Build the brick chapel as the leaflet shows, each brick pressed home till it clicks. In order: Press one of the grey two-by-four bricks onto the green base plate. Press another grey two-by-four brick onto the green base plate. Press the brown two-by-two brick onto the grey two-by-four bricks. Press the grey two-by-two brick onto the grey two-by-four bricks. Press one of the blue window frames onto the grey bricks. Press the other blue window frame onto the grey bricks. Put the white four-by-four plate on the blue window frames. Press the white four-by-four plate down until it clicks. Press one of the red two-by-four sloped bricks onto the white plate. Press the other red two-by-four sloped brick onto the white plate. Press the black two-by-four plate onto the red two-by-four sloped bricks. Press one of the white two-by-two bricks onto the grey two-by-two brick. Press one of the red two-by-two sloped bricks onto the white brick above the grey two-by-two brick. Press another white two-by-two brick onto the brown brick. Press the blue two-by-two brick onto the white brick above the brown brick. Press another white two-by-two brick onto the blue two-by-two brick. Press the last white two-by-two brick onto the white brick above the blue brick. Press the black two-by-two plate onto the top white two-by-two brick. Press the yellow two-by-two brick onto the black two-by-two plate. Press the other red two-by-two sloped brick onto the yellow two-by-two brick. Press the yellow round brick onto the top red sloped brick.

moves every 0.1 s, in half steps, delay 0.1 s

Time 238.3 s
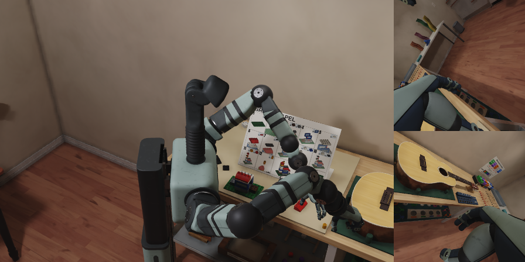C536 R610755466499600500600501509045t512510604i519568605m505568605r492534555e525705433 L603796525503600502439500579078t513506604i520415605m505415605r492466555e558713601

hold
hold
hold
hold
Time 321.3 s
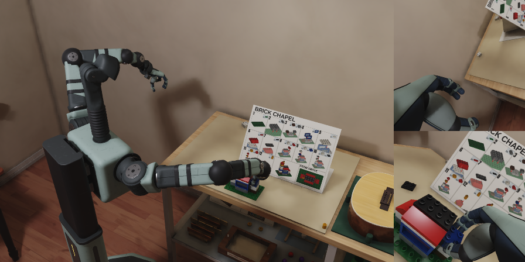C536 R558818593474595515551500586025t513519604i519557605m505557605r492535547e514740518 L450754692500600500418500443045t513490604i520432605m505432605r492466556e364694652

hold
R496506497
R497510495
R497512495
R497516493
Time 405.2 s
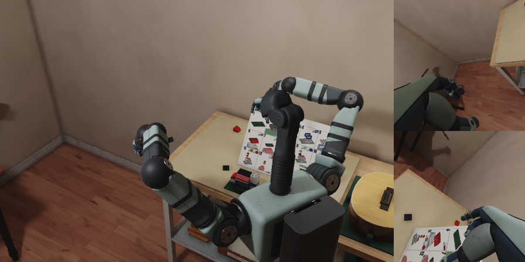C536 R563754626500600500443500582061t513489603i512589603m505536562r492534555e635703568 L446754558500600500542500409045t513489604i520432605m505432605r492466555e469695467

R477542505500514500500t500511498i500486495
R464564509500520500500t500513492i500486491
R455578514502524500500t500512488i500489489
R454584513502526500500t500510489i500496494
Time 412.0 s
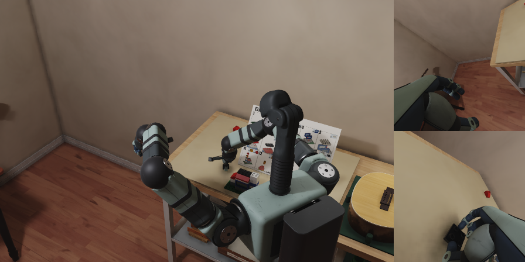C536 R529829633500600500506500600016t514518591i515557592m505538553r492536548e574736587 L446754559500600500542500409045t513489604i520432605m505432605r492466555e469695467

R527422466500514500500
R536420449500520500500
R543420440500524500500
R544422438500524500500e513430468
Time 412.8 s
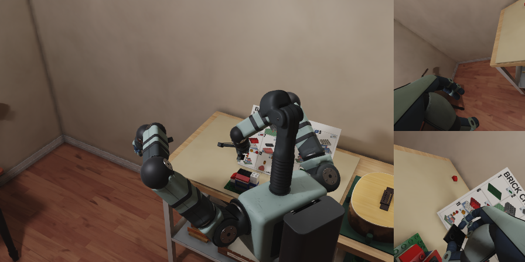C536 R547798608499600500538500593016t514518592i515558592m505538553r492536548e582705573 L446754558500600500542500409045t513489604i520432605m505432605r492466555e469695467

R559496420498524498500e502472470
R551514431498520498500e494490485
R533526452500514500500e482496485
R515530478e473504490
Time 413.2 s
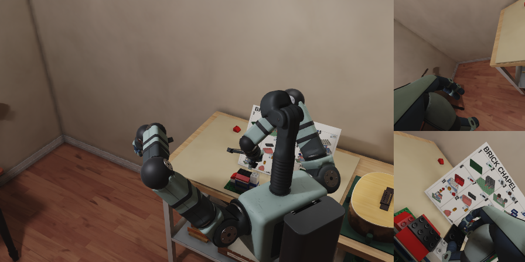C536 R557800594499600500551500586016t514518592i515558592m505538553r492536548e581700567 L446754558500600500542500409045t513489604i520432605m505432605r492466555e469695467

R505524493498502500500
R502512498
hold
hold
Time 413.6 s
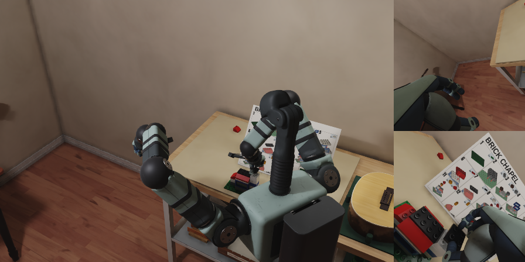C536 R557804593500600500552501586016t514518592i515558592m505538553r492536548e578701567 L446754558500600500542500409045t513489604i520432605m505432605r492466555e469695467

hold
R505486497505500507500
R505478495508500515500
R507482495509500520500
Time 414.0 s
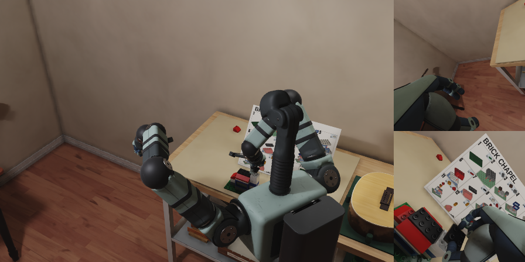C536 R557801593494600503552501586016t514518592i515558592m505538553r492536548e582699567 L446754558500600500542500409045t513489604i520432605m505432605r492466555e469695467

R507494495508500517500
R505510497504500511500
R502522498
R502518500
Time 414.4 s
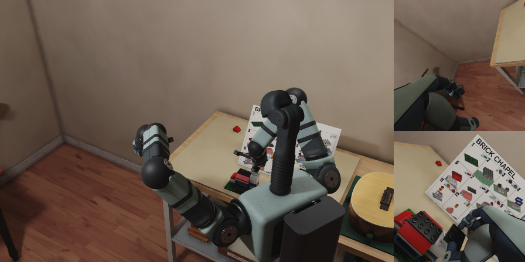C536 R558803592486599506552502586016t514518592i515558592m505538553r492536548e583700568 L446754558500600500542500409045t513489604i520432605m505432605r492466555e469695467

hold
hold
hold
hold
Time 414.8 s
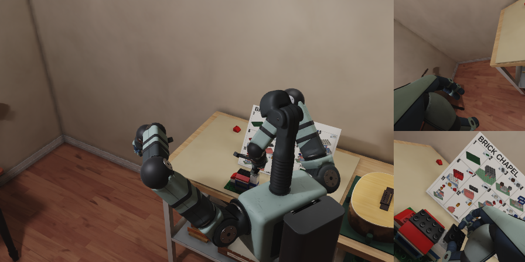C536 R558804593486599506552502586016t514518592i515558592m505538553r492536548e582700568 L446754558500600500542500409045t513489604i520432605m505432605r492466555e469695467

R502504498
R500508498
R502512498
R502516498498500500500
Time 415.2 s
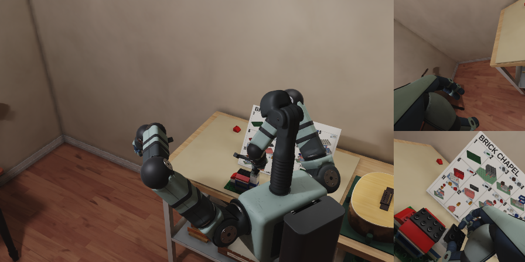C536 R558805592486599506552502586016t514518592i515558592m505538553r492536548e581701569 L446754558500600500542500409045t513489604i520432605m505432605r492466555e469695467

R502514498
R502508498
R502504498
R502504498
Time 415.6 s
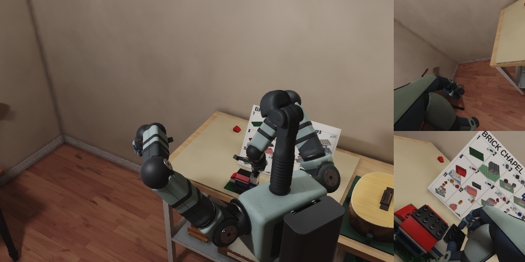C536 R558808592486599505552503585016t514518592i515558592m505538553r492536548e580703570 L446754558500600500542500409045t513489604i520432605m505432605r492466555e469695467

R502504498
Rt501509496i500492497r500501499
R502502500
hold
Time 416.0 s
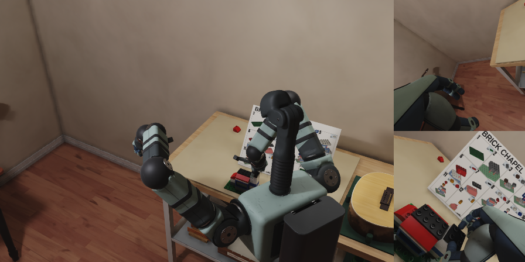C536 R558808592486599506552503586016t515518591i514558592m505538553r492536547e579703570 L446754558500600500542500409045t513489604i520432605m505432605r492466555e469695467

hold
R502498498
R502496498
R502496500500498502500
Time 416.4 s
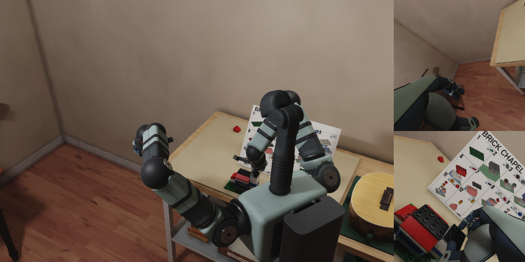C536 R558808592486599505552503585016t515519591i514558592m505538553r492537547e580703570 L446754558500600500542500409045t513489604i520432605m505432605r492466555e469695467

R502496500
R504498501
R504502501
R502504498
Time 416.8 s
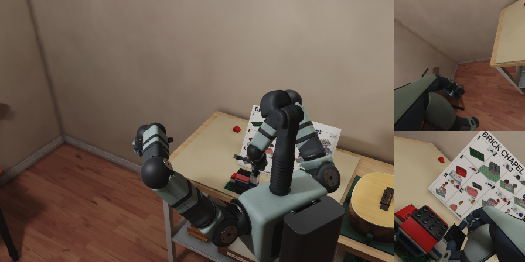C536 R558807593485599505551503586016t515519591i514558592m505538553r492537547e580703570 L446754558500600500542500409045t513489604i520432605m505432605r492466555e469695467

R502504498
R502504498
hold
hold
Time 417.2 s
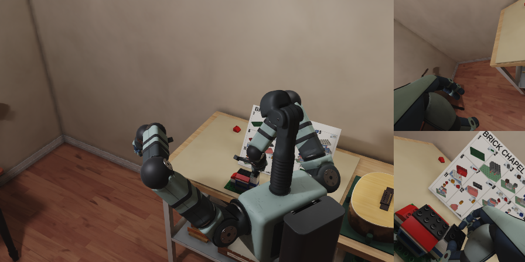C536 R558808593485599505551503586016t515519591i514558592m505538553r492537547e580703570 L446754558500600500542500409045t513489604i520432605m505432605r492466555e469695467

R502506498t501513495i503486493
R502512498t501520492i504480489
R502516498t501521491i504479489
R502518498
R502518498
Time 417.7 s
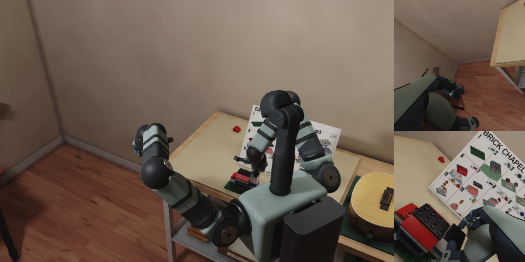C536 R558809593485599506551503586016t516519591i515558591m505538553r492537547e579704571 L446754558500600500542500409045t513489604i520432605m505432605r492466555e469695467

R503522496
R503522496498498500500
hold
hold
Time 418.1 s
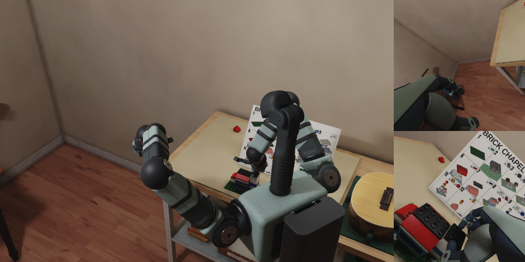C536 R558809593485599506550502586016t516519591i515558591m505538553r492537547e578704571 L446754558500600500542500409045t513489604i520432605m505432605r492466555e469695468

R502510498498500500500t500511496i501489496
R502500498500502500500t499500500i500499500
R502498498t500499500i500501500
hold
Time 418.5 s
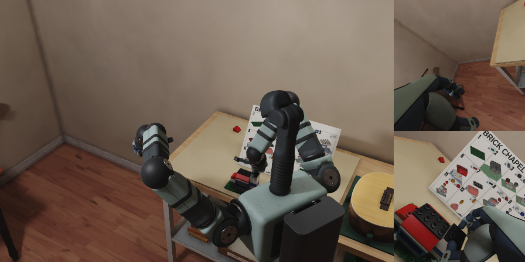C536 R558809593485599506551502586017t515518591i515558591m505538553r492537547e579704570 L446754559500600500542500409045t513489604i520432605m505432605r492466555e469695468

Rt500498500
R502496498t499497500i499503500m500499502r500499502
R505486497t498494500i498507501m500499505r500498505
R507474497i498507501r500498505
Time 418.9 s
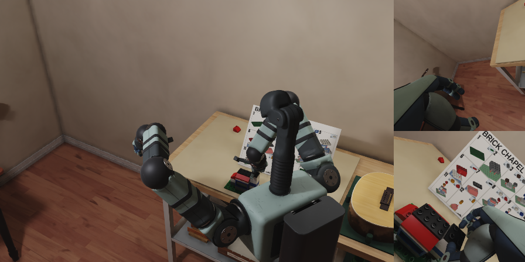C536 R558808592485599507551502586022t515515591i514562591m505537555r492535549e579703569 L446754558500600500542500409045t513489604i520432605m505432605r492466555e469695467

R509460495m500500505r500499505
R509452495m500500505r500499504
R509458495
R507470497
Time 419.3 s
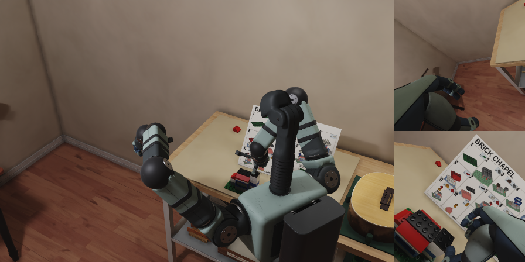C536 R559800592485599507551502586027t514512591i513566592m505537561r492534554e584698566 L446754558500600500542500409045t513489604i520432605m505432605r492466555e469695467

R504484499r500500501
Rm500500501
hold
hold
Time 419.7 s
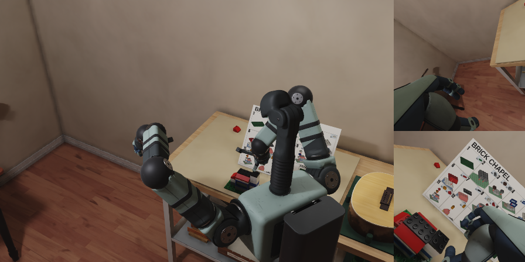C536 R560797592485599506551502586027t514512591i513566592m505537562r492534555e588695564 L446754558500600500542500409045t513489604i520432605m505432605r492466555e469695467

hold
Rt500499503i500503504m500500503
Rt501493510i501510511m499503519
Rt501485512i503517512m499523536
Rt501481509i505517508m499544537
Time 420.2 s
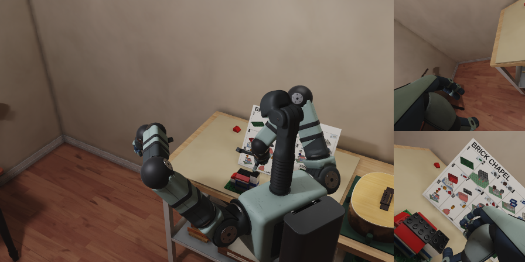C536 R560797592485599507551502586035t514507598i513574600m505537575r492534556e588695564 L446754558500600500542500409045t513489604i520432605m505432605r492466555e469695467

Rt501485503i505511502m501547522
Rt498493500i504505500
Rt498497499m501515500
hold
